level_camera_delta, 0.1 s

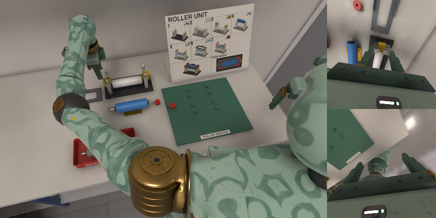R 426 517 325, 0 100 0, 99 0 -16, 110. L -270 590 550, -1 100 0, -22 -1 97, 46. Base. Camera 1584, 0 85 53, 100 0 0

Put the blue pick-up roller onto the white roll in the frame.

R500500500 L532490476499500500500 B500500500
